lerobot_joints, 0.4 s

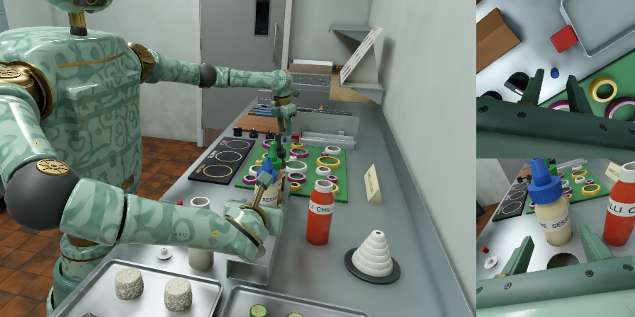R joints 82 42 -99 75 -28 60 -119, 539 -95 985, 0 95 -30, 100 0 0, 72. L joints 60 65 -49 62 97 -96 -114, 503 613 929, 14 13 -98, 70 -71 0, 36. Torso joints 342. Base. Camera 648 -761 1387, -22 89 -39, 97 25 2
{"right_j1.pos": 82.3, "right_j2.pos": 41.6, "right_j3.pos": -99.3, "right_j4.pos": 75.3, "right_j5.pos": -28.3, "right_j6.pos": 59.9, "right_j7.pos": -118.8, "right_grip.pos": 66, "left_j1.pos": 60.0, "left_j2.pos": 65.3, "left_j3.pos": -49.3, "left_j4.pos": 62.1, "left_j5.pos": 96.9, "left_j6.pos": -96.0, "left_j7.pos": -114.2, "left_grip.pos": 33, "t1.pos": 341.6, "forward.pos": 0.0, "left.pos": 0.0, "turn_left.pos": 0.0}

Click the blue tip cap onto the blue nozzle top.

{"right_j1.pos": 82.3, "right_j2.pos": 41.6, "right_j3.pos": -99.3, "right_j4.pos": 75.4, "right_j5.pos": -28.3, "right_j6.pos": 59.8, "right_j7.pos": -118.8, "right_grip.pos": 66, "left_j1.pos": 57.6, "left_j2.pos": 63.7, "left_j3.pos": -49.5, "left_j4.pos": 59.8, "left_j5.pos": 94.2, "left_j6.pos": -91.3, "left_j7.pos": -116.2, "left_grip.pos": 33, "t1.pos": 341.6, "forward.pos": 0.0, "left.pos": 0.1, "turn_left.pos": 0.0}
